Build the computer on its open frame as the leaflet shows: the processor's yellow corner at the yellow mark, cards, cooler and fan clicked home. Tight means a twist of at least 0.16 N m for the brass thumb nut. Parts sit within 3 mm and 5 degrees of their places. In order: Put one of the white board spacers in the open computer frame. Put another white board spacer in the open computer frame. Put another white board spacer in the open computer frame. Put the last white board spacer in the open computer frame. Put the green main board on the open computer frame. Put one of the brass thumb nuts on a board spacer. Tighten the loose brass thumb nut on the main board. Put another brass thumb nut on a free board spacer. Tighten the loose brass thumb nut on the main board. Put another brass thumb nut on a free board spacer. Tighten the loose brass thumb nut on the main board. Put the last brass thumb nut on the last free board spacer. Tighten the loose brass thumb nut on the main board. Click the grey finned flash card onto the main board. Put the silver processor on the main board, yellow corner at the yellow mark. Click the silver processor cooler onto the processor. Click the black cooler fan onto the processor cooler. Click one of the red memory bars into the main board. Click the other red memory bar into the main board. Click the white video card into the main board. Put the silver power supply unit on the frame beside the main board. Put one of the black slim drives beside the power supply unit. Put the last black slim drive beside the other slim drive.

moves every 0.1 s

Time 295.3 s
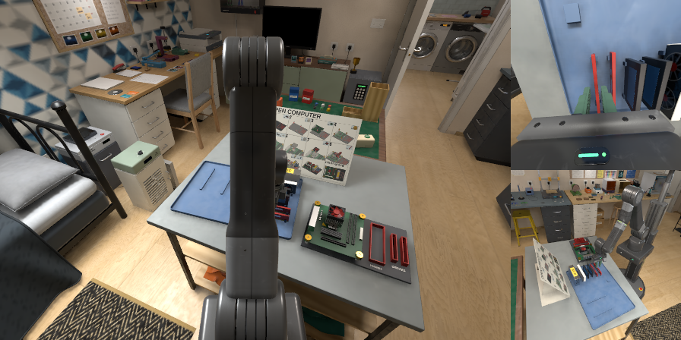C541 R515673391500600500529500596020e499532351

R501514499499499499500
R501514500
R500509500500500500500
R500504499
hold
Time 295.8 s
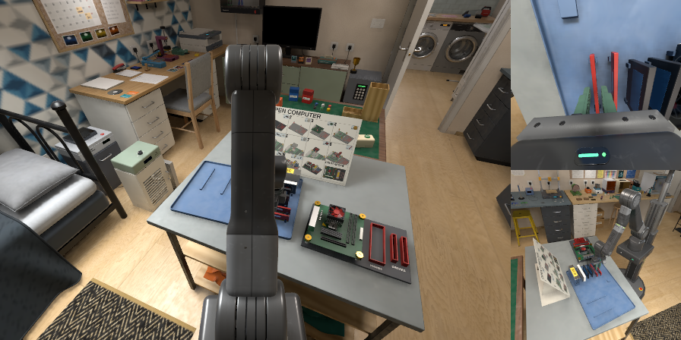C541 R516678391500600500528500596020e499536356

hold
hold
R500500499500500500481
hold
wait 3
R500499499
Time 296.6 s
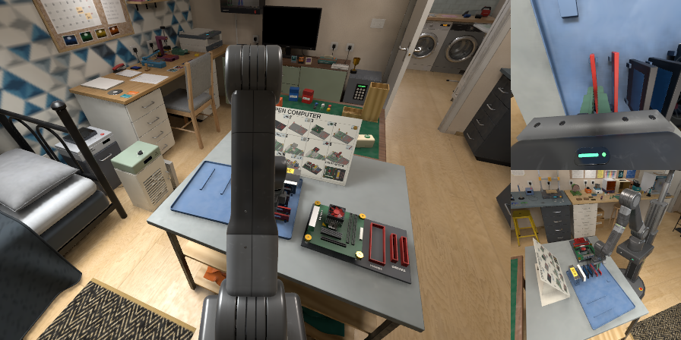C541 R516679391500600500528500596006e499536356

hold
hold
R500489499
R500478499
R500467499
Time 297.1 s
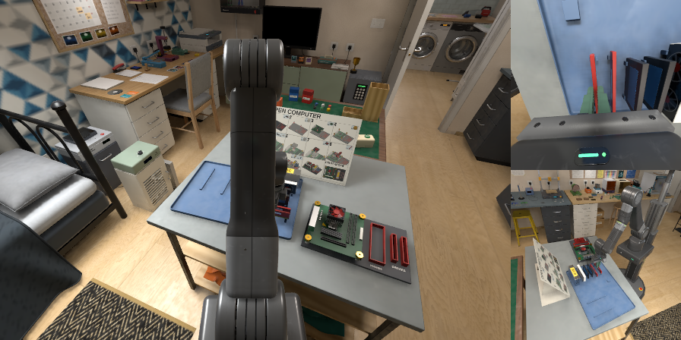C541 R516673390500600500528500596006e499533353

R502460499500499500500
R510453497500494500500
R521452495500487500500
R537464491500478500500
R550479488500470500500
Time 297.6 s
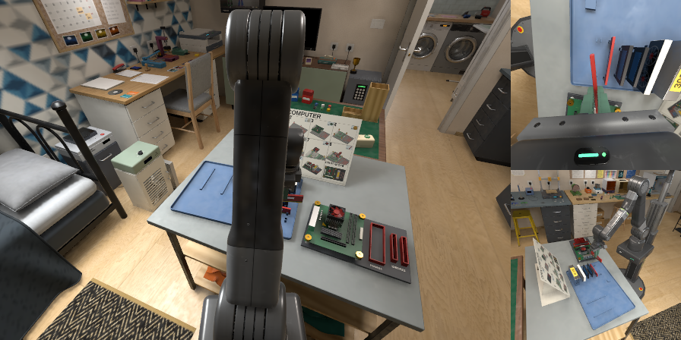C541 R528651388500600500503500600006e503521335

R557490487500467500500
R558497486499466499500
R558500485499465499500
R559500486500464499500
R559500486500464499500
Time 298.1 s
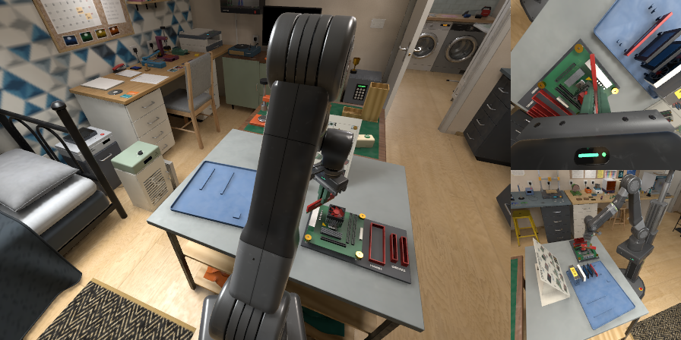C541 R557649382500600500446500584006e518522332

R558503486500465499500
R555511486500467499500
R549520488500470499500
R534529492500479499500
R519534495500488499500
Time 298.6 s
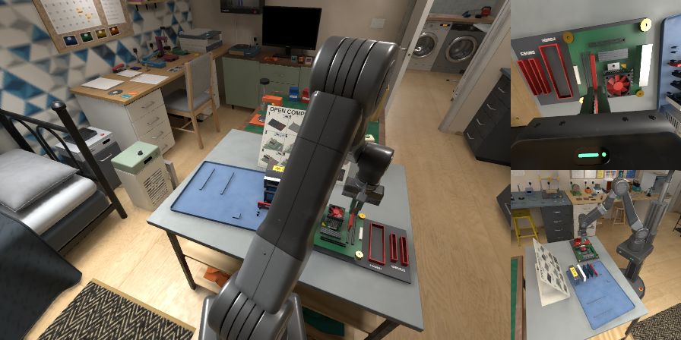C541 R584659375500600500409500541006e535530336

R508531497
R502523499500498500500
R499512499
hold
hold
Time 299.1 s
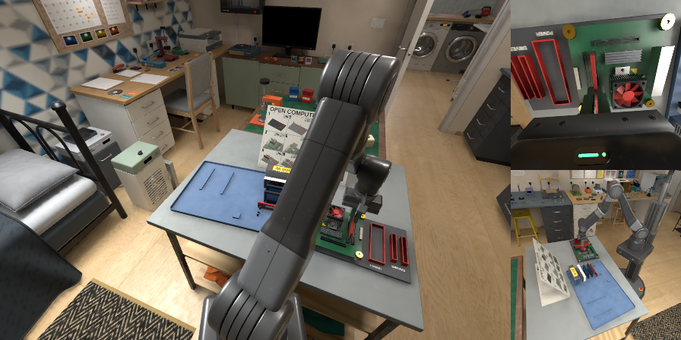C541 R586668375500600500407500538006e540535341

hold
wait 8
R498504500500501500500
R498510500
R499509499
R500505499
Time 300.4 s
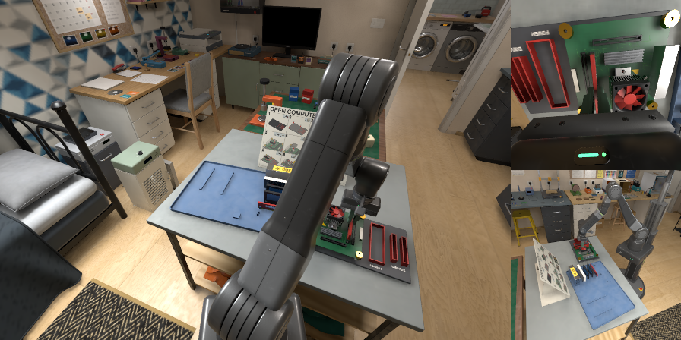C541 R585671375500600500408500539006e541537343

R499504499
R499504499
R499503499
hold
hold
R499503499
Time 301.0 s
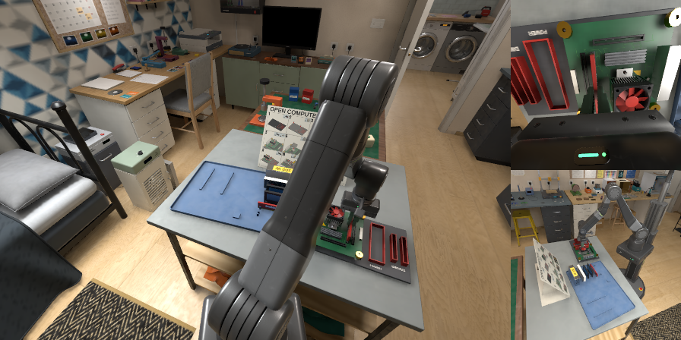C541 R585672375500600500408500539006e542538344

R499505499
R499508499
R499510499
R499510499
hold
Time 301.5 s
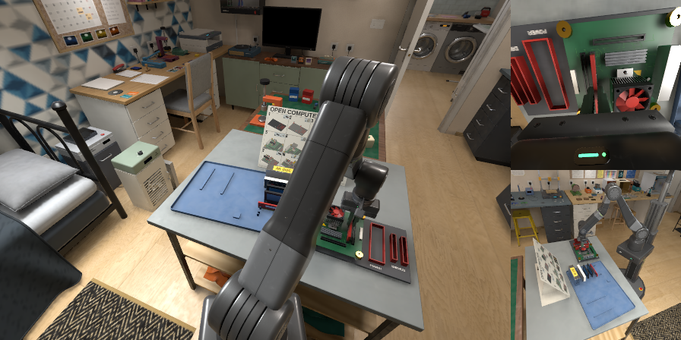C541 R586673375500600500408500539006e543538345

hold
R499507499
R499504499
R499501499
R499498499
R499497499
